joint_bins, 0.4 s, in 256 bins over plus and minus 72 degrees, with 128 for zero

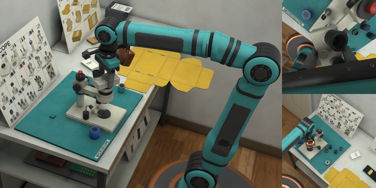R joints 6 -13 109 0 84 129, 518 -51 211, 0 0 -100, 70 -71 0, 56. Camera 249 1182 1158, 8 -78 -62, -98 -18 10

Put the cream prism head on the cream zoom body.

128 128 128 128 128 143 106
